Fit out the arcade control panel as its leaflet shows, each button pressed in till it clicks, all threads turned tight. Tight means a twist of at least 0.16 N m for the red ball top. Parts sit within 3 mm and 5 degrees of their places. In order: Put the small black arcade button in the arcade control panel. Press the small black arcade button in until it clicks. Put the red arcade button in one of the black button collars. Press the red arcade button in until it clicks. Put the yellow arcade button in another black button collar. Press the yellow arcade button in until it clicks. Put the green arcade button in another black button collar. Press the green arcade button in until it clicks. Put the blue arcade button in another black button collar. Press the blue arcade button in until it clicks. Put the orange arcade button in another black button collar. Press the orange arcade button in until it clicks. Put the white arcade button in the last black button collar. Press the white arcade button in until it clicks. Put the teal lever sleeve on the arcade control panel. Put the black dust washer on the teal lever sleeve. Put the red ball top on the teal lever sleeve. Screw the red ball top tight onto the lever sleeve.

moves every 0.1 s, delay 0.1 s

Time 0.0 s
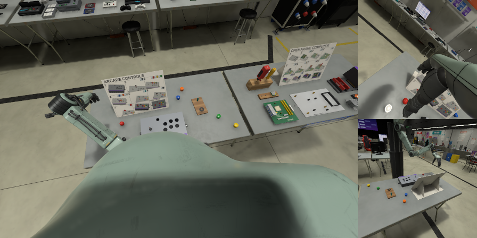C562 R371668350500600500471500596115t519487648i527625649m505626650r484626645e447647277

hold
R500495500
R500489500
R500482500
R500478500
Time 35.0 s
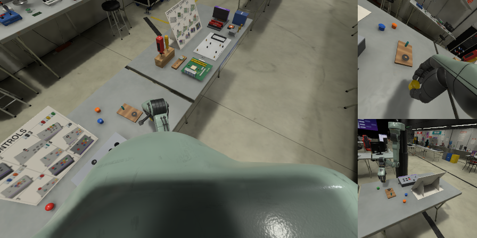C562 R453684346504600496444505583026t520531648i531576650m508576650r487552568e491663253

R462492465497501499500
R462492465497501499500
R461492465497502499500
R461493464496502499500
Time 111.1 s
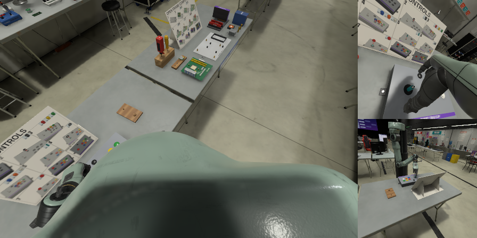C562 R386674259500600500447500585069t520495649i520615650m508553589r487549579e478663243

R467505480500492500500t500511500i500490500
R464507479500488500500t500511500i500489500
R463507478500485500500t500511500i500494500
R463508477500483501500t500510500i500494500
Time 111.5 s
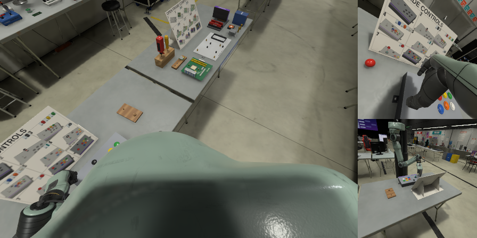C562 R372676251501600500437500578049t520509649i520601650m508553589r487549579e468661241

R462509478499482501500t500503500i500495500
R462510478499482501500t500502500
R462510478500483501500
R463510478500485501500t500499500i499500500
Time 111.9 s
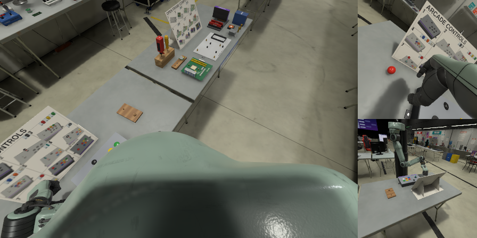C562 R355680241502600500419501558038t520517649i520595650m508553589r487549579e458658239

R466509479499488502500t500499500
R470508482499492502500t500504500i500496500m500500499r500500499
R477506486499496501500t499502500i500499500m500500501r500500501
R484504491t500503500i501497500m500499500r500499500
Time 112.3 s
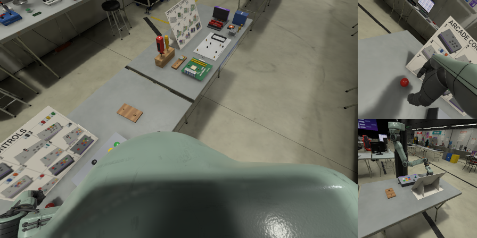C562 R340684232501600501410501543037t520517649i519594650m508553589r487549579e449653237

R492502495t499500500i500501500m500500501r500500501
hold
R500500500500500501500t500499500
R500500501
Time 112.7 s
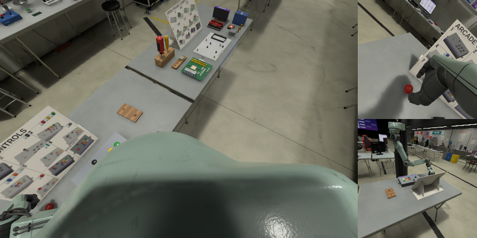C562 R335685229501600500409501542034t519519649i519593650m508552590r487548580e445651236

hold
hold
R500507501t500501500
R501515501t500505500i500496500
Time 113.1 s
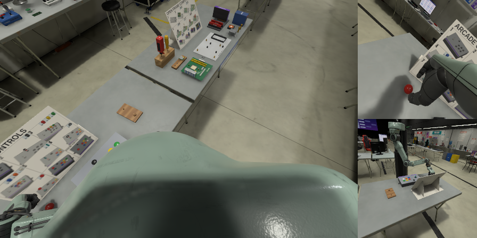C562 R335686229500600500409500542035t519518649i519593650m508553590r487549580e445652236

R501522501
R500525500t500505500i500496500
R500522500t500504500i500496500
R500515500t500504500i500496500
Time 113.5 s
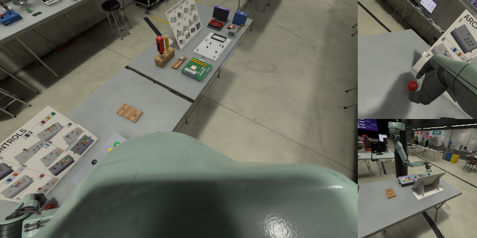C562 R335696229501600500409501542028t519524649i520589650m508553590r487549580e447652236

R500508500t500504500i500496500
Rt500505500i500496500
Rt500505500i500496500
Rt500505500i500496500
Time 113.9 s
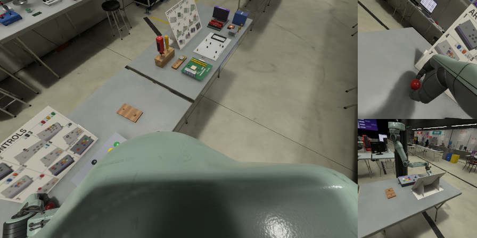C562 R335699229501600500409501542021t520529649i520584650m508553590r487549580e448653236

Rt500505500i501496500
Rt500505500i501496500
Rt500502499i500499500
Rt500505498i500495499m500500498r500500498
